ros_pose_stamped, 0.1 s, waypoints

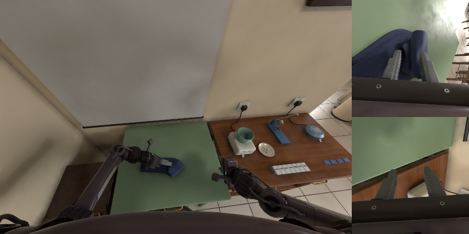R 367 -230 915, 64 7 -77, 76 9 64, 45. L 403 46 823, 2 -80 -60, -53 -52 67, 30. Base. Head 0 50. Camera 132 -2 1562, 64 0 -77, 0 -100 0
right_pose: {position: {x: 0.3672, y: -0.2297, z: 0.9152}, orientation: {x: 0.625, y: 0.702, z: 0.255, w: 0.227}}
right_gripper: {position: 0.0451}
left_pose: {position: {x: 0.4034, y: 0.0457, z: 0.8233}, orientation: {x: 0.861, y: -0.243, z: 0.134, w: 0.426}}
left_gripper: {position: 0.0304}
base: {forward: 0.0000, left: 0.0000, turn_left: 0.000}
head: {pan: 0.002, tilt: 0.869}

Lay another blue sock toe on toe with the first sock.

right_pose: {position: {x: 0.3664, y: -0.2293, z: 0.9158}, orientation: {x: 0.627, y: 0.700, z: 0.255, w: 0.227}}
left_pose: {position: {x: 0.3934, y: 0.0557, z: 0.8433}, orientation: {x: 0.872, y: -0.276, z: 0.167, w: 0.369}}
base: {forward: 0.0000, left: -0.0002, turn_left: 0.000}
head: {pan: 0.006, tilt: 0.874}
